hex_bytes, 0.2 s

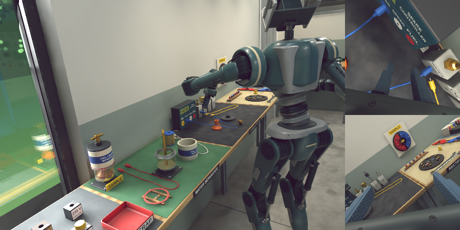R 766 378 1566, -58 7 81, 78 34 52, 110. L 166 463 1570, -34 94 -2, -10 -2 99, 32. Base. Camera 567, -3 31 95, 100 10 0

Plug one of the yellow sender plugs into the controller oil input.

8008008008008008000006D790F7A6899806656B6A800800800
